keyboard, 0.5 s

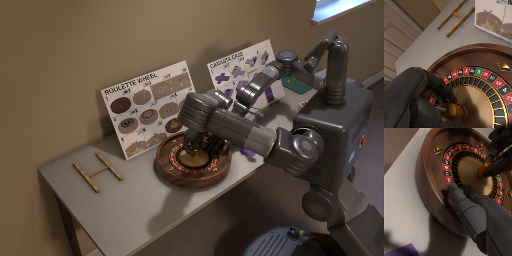R 171 1005 1220, 15 98 9, -85 17 -50, 30, tips 55 104 74, 27 143 97, 5 153 103, -17 145 98, -40 123 85. L 15 964 1144, 1 100 -1, 87 0 49, 21, tips 16 -26 125, 24 -61 126, 6 -62 125, -10 -42 56, -22 -42 50. Base. Camera 1824, 0 60 80, 100 -1 0

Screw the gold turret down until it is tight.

R> middle -1 -1 0 ring -1 1 -1 L> s1 e59 x15
